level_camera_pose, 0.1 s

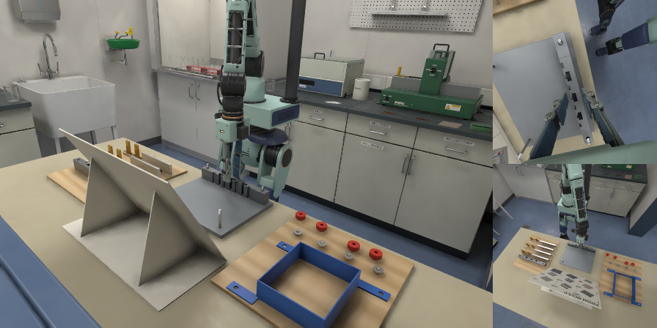R -30 449 952, 0 100 1, 64 -1 77, 35. Base. Camera 521, 1 40 92, 100 -3 0
R492612488500600501564499577035 B500500500

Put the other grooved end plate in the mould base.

R482606489500600501564499577035
